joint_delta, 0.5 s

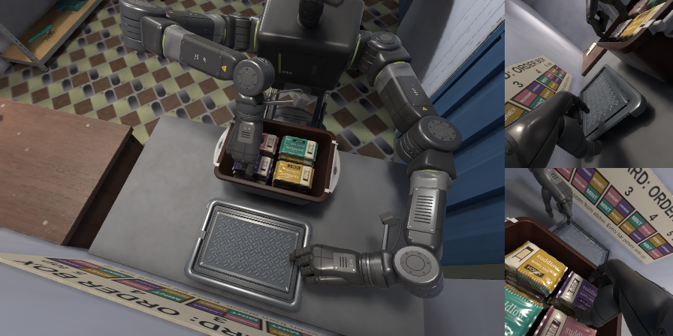R joints 141 28 -100 109 86 -80 81, 529 -52 130, -6 0 -100, 100 1 -6, 38, tips 15 10 124, 14 82 125, 6 45 63, -10 43 56, -22 42 51. L joints 111 24 -85 36 140 -74 -85, 731 137 75, 21 -31 -93, -1 95 -32, 39, tips 15 -10 124, 15 -84 126, 6 -43 74, -10 -40 66, -21 -40 59. Torso joints 102. Base. Camera 782 39 666, -40 -15 -90, -27 96 -4

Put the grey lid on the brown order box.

R489557541454506567284501t500500500i500502500m500498510r500498508l501497506 L500499500498500499499499t500500500i500500500m500500499r500499499l500500499 B500500500
